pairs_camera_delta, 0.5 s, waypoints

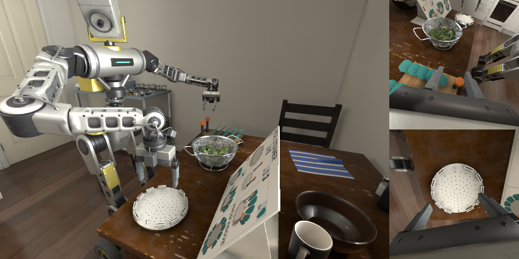R -119 163 585, -1 93 37, 96 11 -25, 110. L 88 -132 1119, -20 85 -48, -97 -10 23, 50. Base. Camera 484, 1 -93 -37

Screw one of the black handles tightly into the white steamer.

R: position x=+0 y=+0 z=+0 | L: position x=+13 y=+16 z=+132 rotation rx=+0.2 ry=+0.2 rz=+0.2 | base forward=+0 left=+0 turn_left=+0.0
